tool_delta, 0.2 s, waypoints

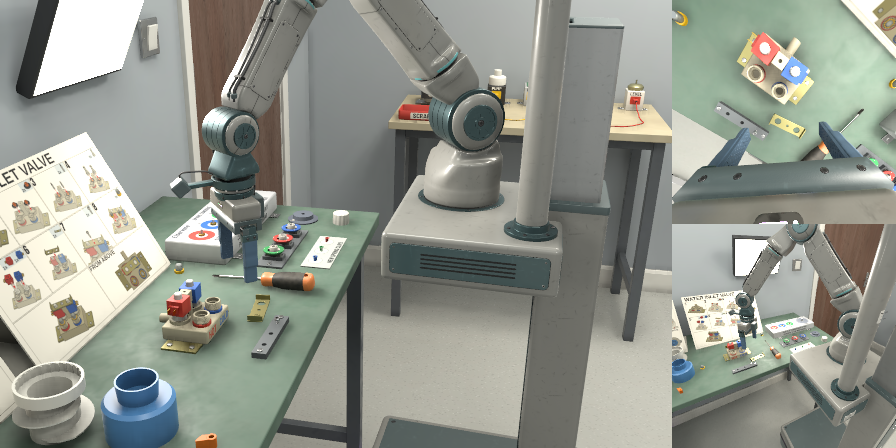R -165 500 1108, 0 100 0, -48 0 88, 98. Base. Camera 603, 0 36 93, 100 0 0

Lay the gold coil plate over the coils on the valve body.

R471504533501499543500 B500500500
